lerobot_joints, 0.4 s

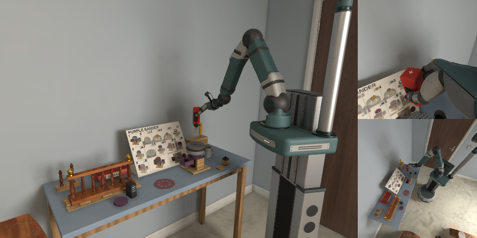R joints 65 22 136 -36 63, 318 -459 360, 71 -25 -66, -34 -94 -2, 36, tips 15 21 124, 20 72 125, 4 71 125. Torso joints 819. Base. Camera 707 974 684, -18 -96 -23, -98 18 0
{"j1.pos": 64.7, "j2.pos": 22.1, "j3.pos": 136.0, "j4.pos": -35.9, "j5.pos": 63.1, "grip.pos": 37, "thumb_x.pos": 15.1, "thumb_y.pos": 21.0, "thumb_z.pos": 124.1, "index_x.pos": 19.9, "index_y.pos": 71.7, "index_z.pos": 125.1, "middle_x.pos": 3.8, "middle_y.pos": 71.4, "middle_z.pos": 124.9, "t1.pos": 818.6, "forward.pos": 0.0, "left.pos": 0.0, "turn_left.pos": 0.0}

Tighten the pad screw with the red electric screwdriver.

{"j1.pos": 61.1, "j2.pos": 20.3, "j3.pos": 141.9, "j4.pos": -39.5, "j5.pos": 63.3, "grip.pos": 22, "thumb_x.pos": 19.1, "thumb_y.pos": 60.0, "thumb_z.pos": 109.1, "index_x.pos": 20.1, "index_y.pos": 45.3, "index_z.pos": 116.3, "middle_x.pos": 4.7, "middle_y.pos": 56.9, "middle_z.pos": 119.8, "t1.pos": 818.7, "forward.pos": 0.0, "left.pos": 0.0, "turn_left.pos": 0.0}
